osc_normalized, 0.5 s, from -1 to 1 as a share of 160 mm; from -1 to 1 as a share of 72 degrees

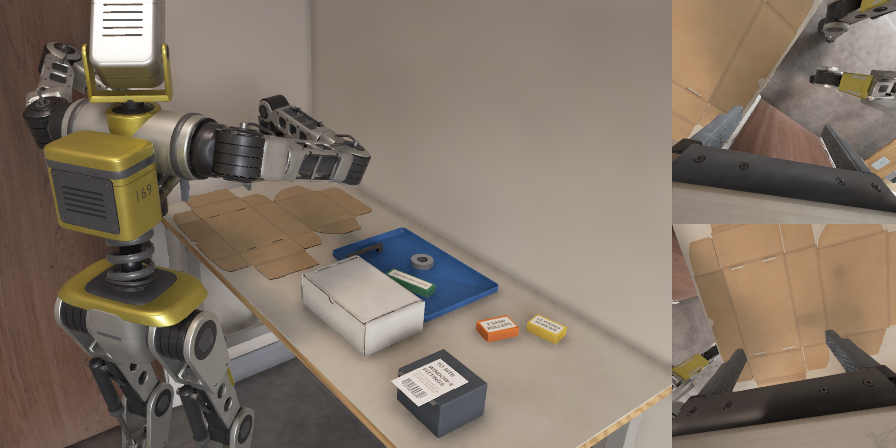R 473 -51 161, 12 18 -98, 83 -55 0, 110. L 295 141 130, 0 0 -100, -99 16 0, 110. Base. Camera -962 -825 865, 82 33 -46, 38 -93 1

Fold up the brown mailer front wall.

[0.196, 0.173, -0.402, 0.000, 0.002, -0.007, -0.45, 0.000, 0.000, 0.000, 0.000, 0.000, 0.000, -1.00, 0.000, 0.000, 0.000]
